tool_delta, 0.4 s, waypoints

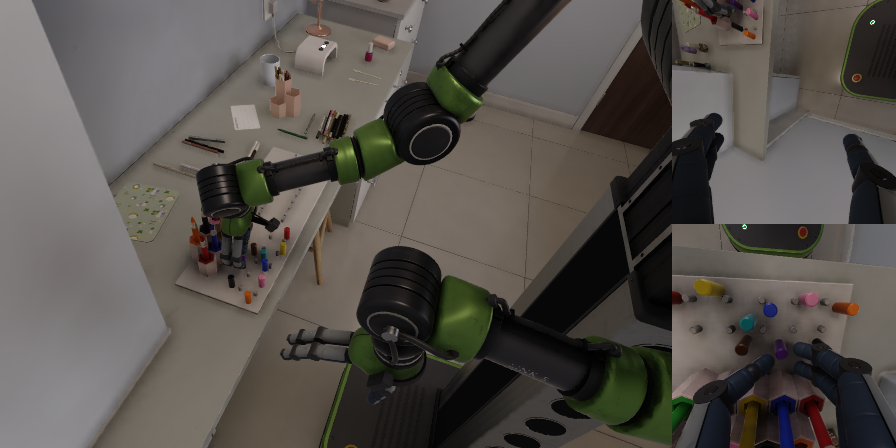R -130 735 544, -3 99 -12, -20 -12 -97, 20, tips 0 -19 145, 12 18 146, -12 18 146. L 60 579 234, -45 88 15, 84 47 -27, 126, tips 0 75 145, 12 -74 147, -12 -74 147. Base. Camera 785, 8 75 66, 99 -11 0

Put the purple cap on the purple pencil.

R500498511500500500488t500507500i500494500m500494500 L500500500 B500500500
